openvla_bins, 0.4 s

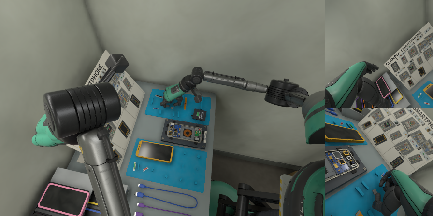R 45 -10 906, 0 51 86, -99 14 -9, 10, tips 17 30 106, 18 65 107, 7 44 74, -10 40 66, -22 39 60. L -178 65 394, 1 55 83, 94 29 -20, 96, tips 15 12 123, 21 -106 124, 4 -106 125, -13 -107 122, -28 -104 102. Base. Camera 1617, -1 -55 -84

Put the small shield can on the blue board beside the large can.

127 127 126 123 82 55 25 128 128 128 128 128 128 128 128 128 128 128 128 128 128 128 128 128 128 128 128 128 255 128 128 128 128 128 128 128 128 128 128 128 128 128 128 128 128 128 128
